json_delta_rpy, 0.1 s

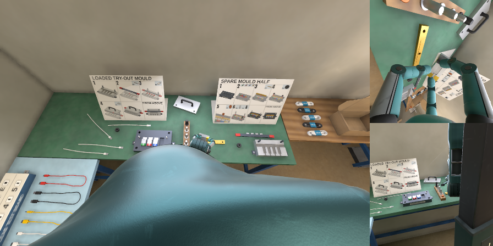R 335 -183 115, 57 -43 -70, 61 -36 71, 28, tips 0 -9 143, 25 14 151, -25 15 152. Base. Camera 92 -15 860, 45 -11 -89, -24 -97 0

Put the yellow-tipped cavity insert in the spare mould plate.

{"arm": {"position": {"x": 4.7, "y": 9.0, "z": 0.7}, "rotation": {"roll": 3.4, "pitch": -1.4, "yaw": -1.8}, "grip": 0.09}}
